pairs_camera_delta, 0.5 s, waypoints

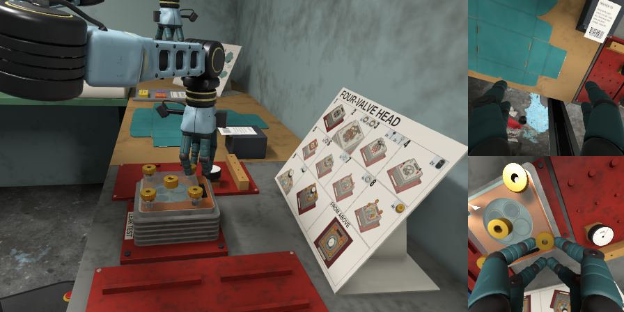R -73 21 707, -6 92 39, 17 -37 91, 24, tips 18 -22 130, 19 19 131, -19 8 131, -19 -6 131. L -205 -327 1067, -7 92 38, 48 37 -80, 112, tips 19 66 131, 19 -66 131, -19 -66 131, -19 66 131. Base. Camera 1213, 7 -92 -38

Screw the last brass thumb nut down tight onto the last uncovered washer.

R: position x=-2 y=+0 z=+0 rotation rx=-0.1 ry=-0.2 rz=+0.1 grip=+8 thumb thumb_x=+1 thumb_y=-3 thumb_z=+2 index index_x=+0 index_y=+5 index_z=+0 middle middle_x=+0 middle_y=+14 middle_z=+0 ring ring_x=+0 ring_y=-17 ring_z=+0 | L: position x=+0 y=+0 z=+0 | base forward=+0 left=+0 turn_left=+0.0
